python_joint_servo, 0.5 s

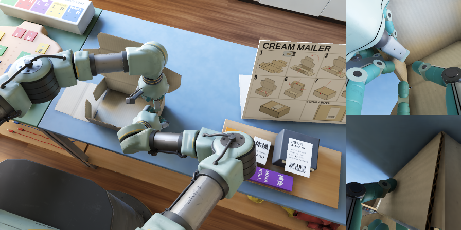R joints 72 29 -114 114 46 -91 44, 512 -111 38, 64 1 -77, -1 100 1, 4, tips 0 -18 144, 1 2 140, -8 2 142. L joints 78 -10 -90 51 111 -101 3, 546 -104 101, -1 0 -100, 0 100 0, 31, tips 0 24 147, 20 -12 147, -21 -12 147. Torso joints 348. Base. Camera 166 -278 921, 39 11 -92, 29 -96 1
right.servo_j([1.253, 0.498, -1.983, 1.995, 0.809, -1.594, 0.775])
right.gripper.move(0.004)
right.move_thumb(0.000, -0.018, 0.144)
right.move_index(0.001, 0.002, 0.140)
right.move_middle(-0.008, 0.002, 0.142)
left.servo_j([1.353, -0.172, -1.574, 0.892, 1.930, -1.768, 0.050])
left.gripper.move(0.031)
left.move_thumb(0.000, 0.024, 0.147)
left.move_index(0.020, -0.012, 0.147)
left.move_middle(-0.021, -0.012, 0.147)
torso.move(0.348)
base.move(0.000, 0.000, 0.000)

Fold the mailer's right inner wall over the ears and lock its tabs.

right.servo_j([1.249, 0.496, -1.984, 1.987, 0.813, -1.587, 0.773])
right.gripper.move(0.025)
right.move_thumb(0.000, 0.007, 0.130)
right.move_index(-0.026, -0.011, 0.114)
right.move_middle(0.024, -0.014, 0.113)
left.servo_j([1.336, -0.174, -1.576, 0.878, 1.911, -1.753, 0.032])
left.gripper.move(0.032)
